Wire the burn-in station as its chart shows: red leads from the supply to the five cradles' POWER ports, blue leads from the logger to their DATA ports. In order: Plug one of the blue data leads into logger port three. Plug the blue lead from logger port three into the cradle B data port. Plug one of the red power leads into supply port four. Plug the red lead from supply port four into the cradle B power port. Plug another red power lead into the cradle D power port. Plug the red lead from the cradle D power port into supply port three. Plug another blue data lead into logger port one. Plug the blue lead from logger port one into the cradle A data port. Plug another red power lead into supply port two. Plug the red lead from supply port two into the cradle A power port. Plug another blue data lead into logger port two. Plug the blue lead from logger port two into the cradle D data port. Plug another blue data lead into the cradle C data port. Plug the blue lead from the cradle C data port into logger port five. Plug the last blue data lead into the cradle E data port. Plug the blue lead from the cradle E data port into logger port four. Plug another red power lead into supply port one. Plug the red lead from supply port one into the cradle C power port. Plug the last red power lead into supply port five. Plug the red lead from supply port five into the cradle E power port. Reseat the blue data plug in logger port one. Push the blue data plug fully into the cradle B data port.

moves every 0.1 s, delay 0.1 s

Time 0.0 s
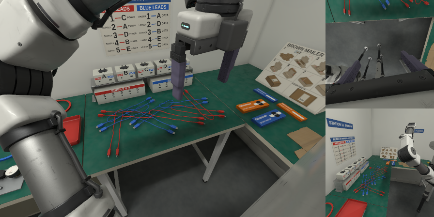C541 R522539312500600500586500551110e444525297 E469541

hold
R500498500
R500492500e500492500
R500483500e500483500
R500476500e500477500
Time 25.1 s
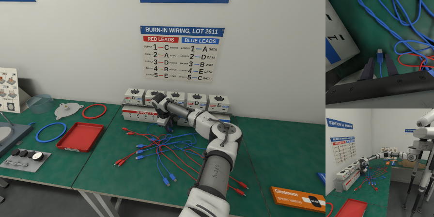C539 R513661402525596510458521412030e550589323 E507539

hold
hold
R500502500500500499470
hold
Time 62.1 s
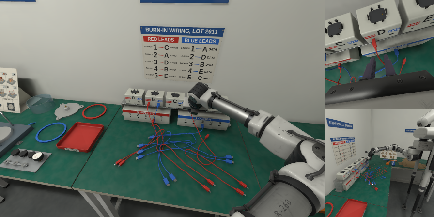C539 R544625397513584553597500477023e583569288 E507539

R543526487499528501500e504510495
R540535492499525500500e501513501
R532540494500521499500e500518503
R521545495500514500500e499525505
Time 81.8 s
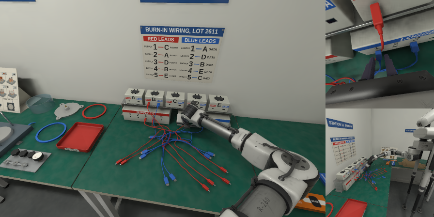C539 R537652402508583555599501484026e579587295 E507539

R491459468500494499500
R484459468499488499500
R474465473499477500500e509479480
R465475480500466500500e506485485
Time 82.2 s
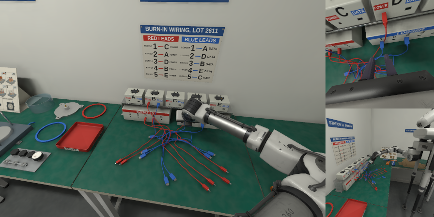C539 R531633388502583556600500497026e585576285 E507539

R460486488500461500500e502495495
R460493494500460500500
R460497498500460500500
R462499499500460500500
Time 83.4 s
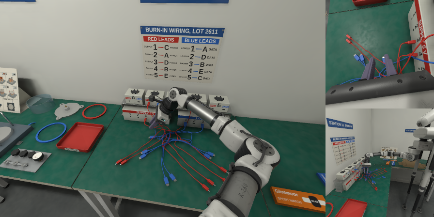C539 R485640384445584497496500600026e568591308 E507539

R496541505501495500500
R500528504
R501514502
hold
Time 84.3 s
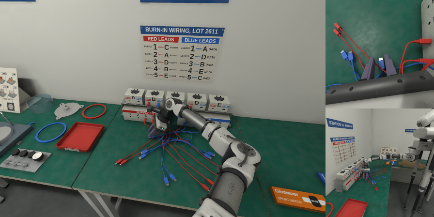C539 R483656386447584495490500599026e561600312 E507539

R494513500500504493500
R498514500
R504512500500501498500e500500500
R510508500
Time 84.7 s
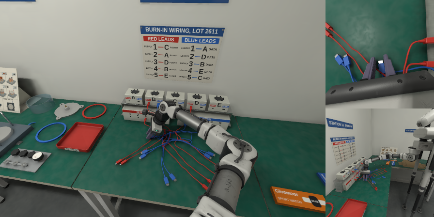C539 R481660386454589497495500600022e560599314 E507539

R512503501
R513501501
R513501501
R509501501
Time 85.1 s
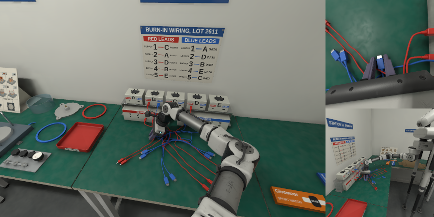C539 R485663386454589498495500600022e561599313 E507539

hold
hold
hold
R500501500500500500478
hold
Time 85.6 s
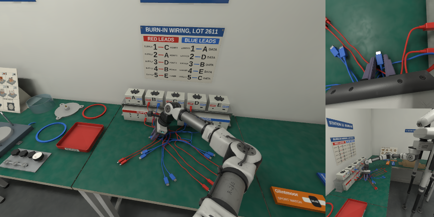C539 R487663387454589498495500600022e562600312 E507539

hold
hold
hold
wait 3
R500488500
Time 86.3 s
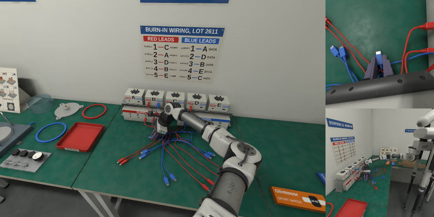C539 R487663386454589498495500600016e562600312 E507539

R500474499e505485499
R499458498500501500500e507476499
R497450498500504500500e507473499
R492447503500514501500e508471497
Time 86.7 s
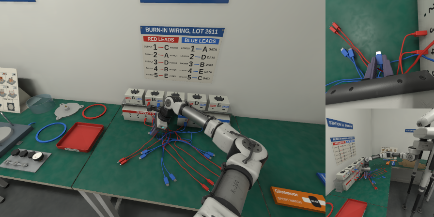C539 R487651386454589499497500600016e564595312 E507539

R487450508500525501500
R482461512500533502500
R480473515500537502500e499474502
R480482516501539502500e494470505
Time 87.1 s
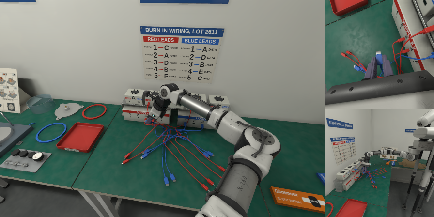C539 R483634389455589513528500596016e566583311 E507539

R480486516501539502500e489469508
R480489516501539502500
R480488517501540502500
R480490517502540501500
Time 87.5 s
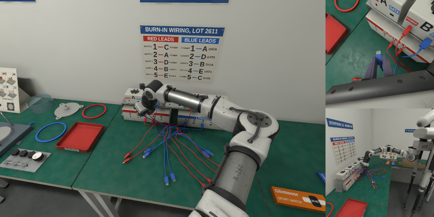C539 R474627397470587540579499561016e561570315 E507539

R481491517502539501500
R482493521502539501500e455485524
R483496526501538501500e448490525
R488506533501530500500
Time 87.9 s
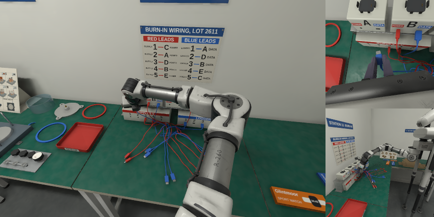C539 R466623405496585552600499509016e546563324 E507539

R495515538501519500500
R500518533500510500500
R501514524
R501508512
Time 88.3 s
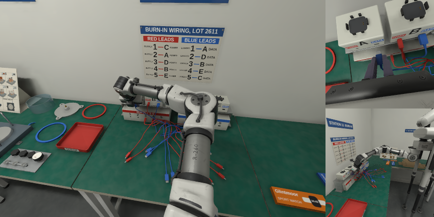C539 R465629419509585552599499485016e529566331 E507539

hold
hold
hold
hold
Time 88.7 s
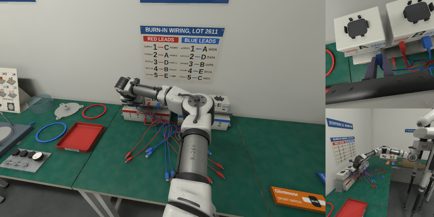C539 R465630421509585553599499485016e528568332 E507539

R500501505501500500500
R501501509502501500500e496500501
R501502511e493500502
R501501511
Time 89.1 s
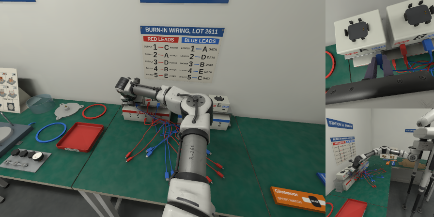C539 R465630423510583554599499484016e527569332 E507539

R501501511
R502502514
R502502512501500501500
hold
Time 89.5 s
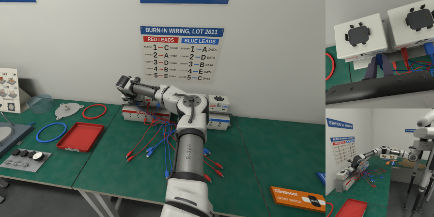C539 R465630426510584553599499484016e524569334 E507539

hold
R501502503
R500501499
R500501498
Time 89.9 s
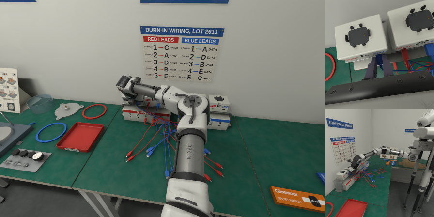C539 R465630426509584553599499484016e525570333 E507539

hold
hold
hold
R500501499499500500510
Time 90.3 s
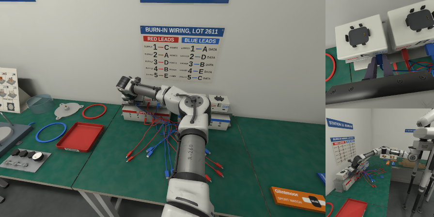C539 R465630426509583555599500484016e526569333 E507539

R500501499499500500507
hold
hold
hold
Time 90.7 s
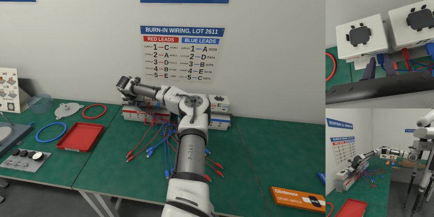C539 R465630426509584554599500484023e526569333 E507539

R500498493
R498492482
R496486468500496500500e521483491
R495483457500490500500e529479487
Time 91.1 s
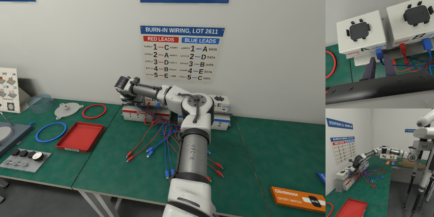C539 R464628420508584554599500485023e528568332 E507539

R495488454500480500500e538485483
R496497458500468500500e543497481
R497504464500462500500e544504479
R497508468500460500500e539510480
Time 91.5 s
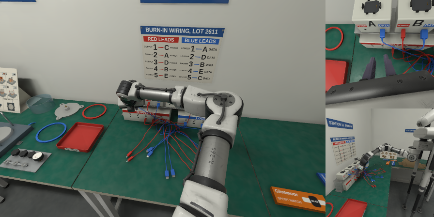C539 R462624403490583554598500519023e542562326 E507539

R497509471500459500500e532515483
R498510474500459500500e529520484
R498511476500459500500e523524487
R498512476500460500500e516529491
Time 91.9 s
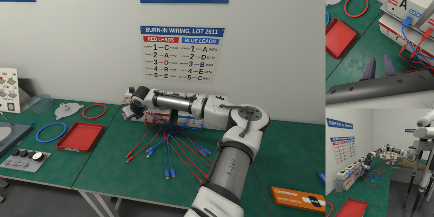C539 R461629390462584539571499570023e557568318 E507539

R498511476500460500500
R499511476500459500500
R499511476500459500500e496528503
R498512476500459500500e491521506
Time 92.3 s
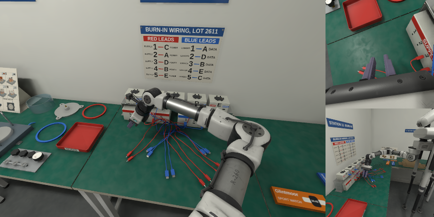C539 R461632382448584515528500596023e561581315 E507539

R498513475501460500500e487517509
R499514475501460500500e483517511
R499515476501460500500e479515513
R499517476500460500500e477509514
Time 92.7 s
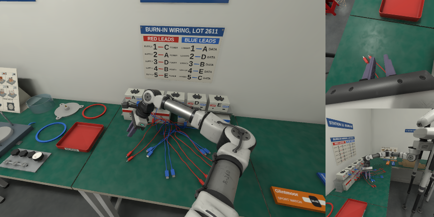C539 R460638370449584480463500593023e556589318 E507539

R499524477500461499500
R499531479501463499500
R499533484500473500500
R500529492500487500500e489512503
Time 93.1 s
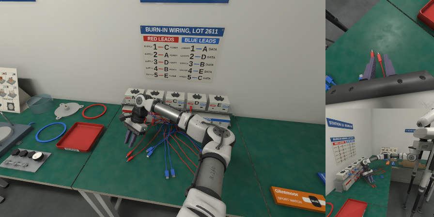C539 R459649360467584457420500560023e546594324 E507539

R501518498e496505501
R500508500
hold
hold
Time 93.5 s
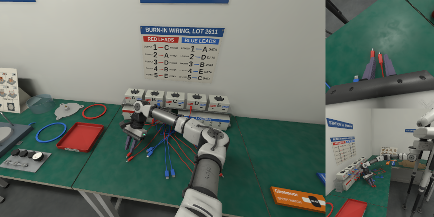C539 R459656359470584454417500555023e543598325 E507539

hold
hold
R499509499500501500500
R498518498500503500500
R498520498500503500500
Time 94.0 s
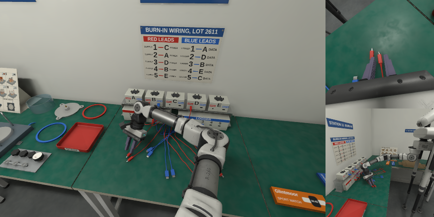C539 R459658359469584455417500556023e543599325 E507539

R499516499
R500509500
hold
hold
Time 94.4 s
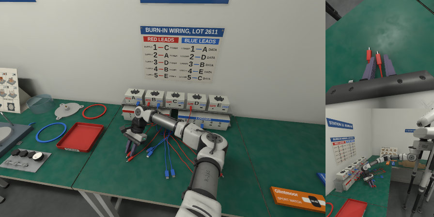C539 R459663359468584456419500558023e543602324 E507539

R501504500500500500477
hold
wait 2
R499504501501500500500
R498504501
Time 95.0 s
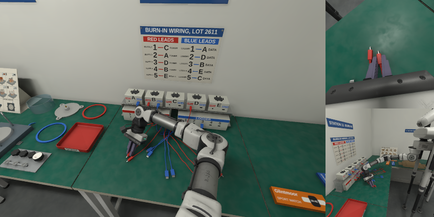C539 R459663359468583455419500558011e543603324 E507539

R498496500e502493501
R498483499
R499466500501503500500
R500452500500507500500e511479499
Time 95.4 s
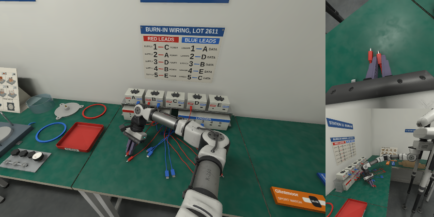C539 R459660358468584456419500558011e544600324 E507539

R500453505499516500500e517477495
R500463513499528501500e522484490
R500474518499536501500e525490486
R500483520499538502500e525494484
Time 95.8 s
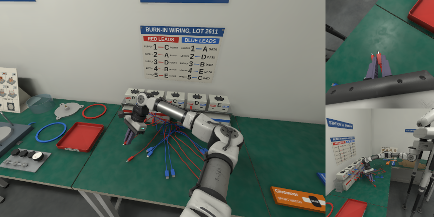C539 R459641362456584467440500580011e551592322 E507539

R500489521499538502500e522494485
R500493522499539501500e521491485
R501496521500539501500e517486488
R501497521500538501500
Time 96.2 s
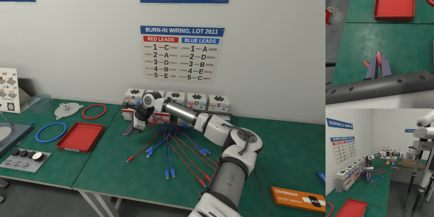C539 R459637371444583496492500600011e560589316 E507539

R501497521500538501500
R500497521500539501500
R500498521500539501500e498473502
R501498521500539502500e492476506
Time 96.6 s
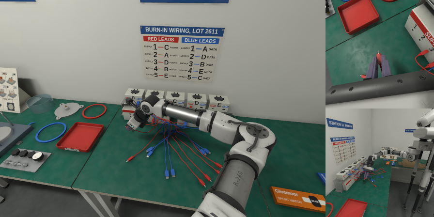C539 R459635380449582527546499589011e564580313 E507539

R501498522500539502500
R501498522500539501500
R501498523501539500500
R502499524501539500500e469500521
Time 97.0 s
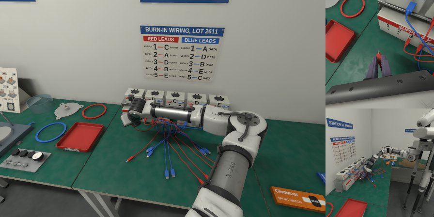C539 R459634389470581550586500551011e558573318 E507539

R503502528501539501500e462501523
R504505533501539501500e458504523
R504512536500533500500e459509520
R504521538500520500500
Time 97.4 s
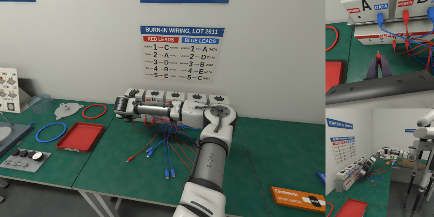C539 R461636402501580560600500498011e543574327 E507539

R504531531500509500500
R504537519
R501536508e493518502
R500530502500500500500e495513501
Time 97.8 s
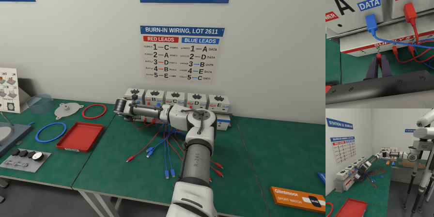C539 R462648412509580560599500485011e533582331 E507539

R500519500
R500509499
hold
R500500500
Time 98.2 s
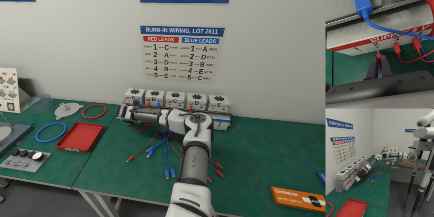C539 R462655413509580560599500485011e531586332 E507539

hold
R500500502
R501500506501501500500
R501500510502501500500
R502501512
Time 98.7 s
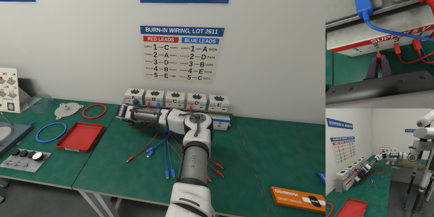C539 R462655414509580560599500485011e531587332 E507539

R502501512
R502501512
R502501511
R501502508
